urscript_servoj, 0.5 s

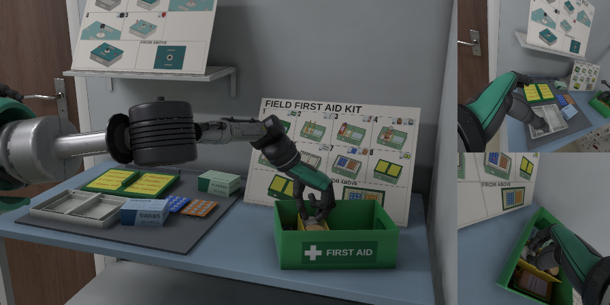R joints 58 107 -61 87 66 -63 76, 368 -736 68, 1 -1 -100, 16 -99 1, 12, tips 15 33 125, 23 60 125, 6 60 125, -10 41 66, -21 39 59. L joints 54 40 -15 133 75 -75 72, 438 34 289, -10 -83 -55, -98 17 -7, 96, tips 15 12 123, 21 -106 124, 4 -106 125, -13 -107 122, -28 -104 102. Torso joints 168. Base. Camera -598 -711 507, 94 16 -29, 16 -99 -1
servoj([1.0132, 1.8730, -1.0627, 1.5266, 1.1487, -1.0931, 1.3308]) # right
rq_move(223) # right
set_thumb([0.015, 0.033, 0.125]) # right
set_index([0.023, 0.060, 0.125]) # right
set_middle([0.006, 0.060, 0.125]) # right
set_ring([-0.010, 0.041, 0.066]) # right
set_little([-0.021, 0.039, 0.059]) # right
servoj([0.9502, 0.6919, -0.2564, 2.3283, 1.3070, -1.3043, 1.2510]) # left
rq_move(0) # left
set_thumb([0.015, 0.012, 0.123]) # left
set_index([0.021, -0.106, 0.124]) # left
set_middle([0.004, -0.106, 0.125]) # left
set_ring([-0.013, -0.107, 0.122]) # left
set_little([-0.028, -0.104, 0.102]) # left
set_torso([0.168])
set_base([0.000, 0.000, 0.0000])

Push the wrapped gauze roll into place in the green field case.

servoj([1.0112, 1.8632, -1.0579, 1.5198, 1.1423, -1.0961, 1.3327]) # right
rq_move(224) # right
set_thumb([0.016, 0.033, 0.124]) # right
set_ring([-0.010, 0.040, 0.066]) # right
servoj([0.9513, 0.6914, -0.2575, 2.3277, 1.3064, -1.3046, 1.2514]) # left
